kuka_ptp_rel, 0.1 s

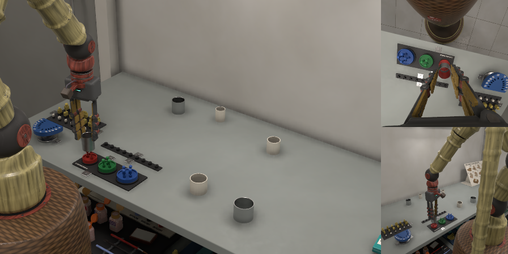R joints -13 -20 52 111 0 38 0, 382 81 106, -1 -1 -100, -23 97 0, 37. Torso joints 225. Base. Camera -763 -1096 1063, 71 50 -50, 58 -82 0

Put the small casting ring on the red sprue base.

PTP_REL {A1 -0.02, A2 0.08, A3 0.17, A4 0.06, A5 -0.01, A6 -0.30, A7 0.03}
GRIP(30.7)
